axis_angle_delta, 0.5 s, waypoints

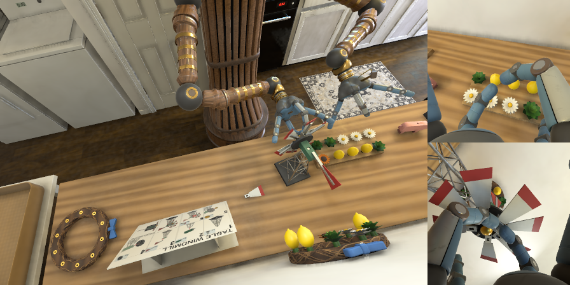R 706 99 1032, 99 13 2, -3 7 100, 7, tips 0 -13 163, 134 0 165, 0 14 163, -133 0 168. L 686 394 1009, 90 21 -38, 43 -62 65, 13, tips 0 16 163, 146 0 158, 0 -16 163, -146 0 158. Base. Camera 1043 -287 1754, -47 2 -88, 20 97 -9

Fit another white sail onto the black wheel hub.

right position: 1.7 0.5 0.1; rotation: -0.99 0.17 -0.01 2.0; gripper: 0.0; thumb: 0.0 0.5 -0.4; index: 0.0 0.0 0.0; middle: 0.0 -0.8 -0.5; ring: 0.0 0.0 0.0
left position: 0.0 0.0 0.0; gripper: 1.4; thumb: 0.0 -0.1 0.0; index: 0.0 0.0 0.0; ring: 0.0 0.0 0.0
base: 0.0 0.0 0.0
